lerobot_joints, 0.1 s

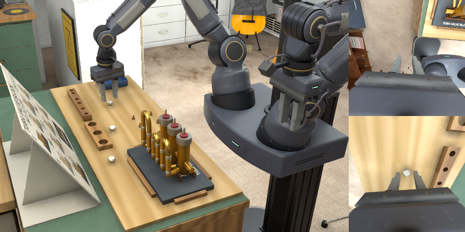R joints 5 29 -13 97 -17 50 -105, 463 -338 909, 0 0 -100, 98 18 0, 36. L joints -27 -20 -31 106 -30 91 -3, 267 377 1124, -1 0 -100, 0 -100 0, 29. Torso joints 513. Base. Camera 856 996 1583, -39 -79 -48, -90 44 1
{"right_j1.pos": 5.2, "right_j2.pos": 29.5, "right_j3.pos": -12.7, "right_j4.pos": 97.2, "right_j5.pos": -17.3, "right_j6.pos": 49.6, "right_j7.pos": -105.4, "right_grip.pos": 33, "left_j1.pos": -27.4, "left_j2.pos": -20.5, "left_j3.pos": -31.0, "left_j4.pos": 105.9, "left_j5.pos": -30.4, "left_j6.pos": 91.1, "left_j7.pos": -2.9, "left_grip.pos": 26, "t1.pos": 513.1, "forward.pos": 0.0, "left.pos": 0.0, "turn_left.pos": 0.0}

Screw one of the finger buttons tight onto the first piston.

{"right_j1.pos": 5.6, "right_j2.pos": 30.3, "right_j3.pos": -12.7, "right_j4.pos": 97.3, "right_j5.pos": -17.3, "right_j6.pos": 48.7, "right_j7.pos": -105.4, "right_grip.pos": 33, "left_j1.pos": -27.4, "left_j2.pos": -20.4, "left_j3.pos": -31.0, "left_j4.pos": 105.9, "left_j5.pos": -30.4, "left_j6.pos": 91.1, "left_j7.pos": -2.9, "left_grip.pos": 26, "t1.pos": 513.1, "forward.pos": 0.0, "left.pos": 0.0, "turn_left.pos": 0.0}
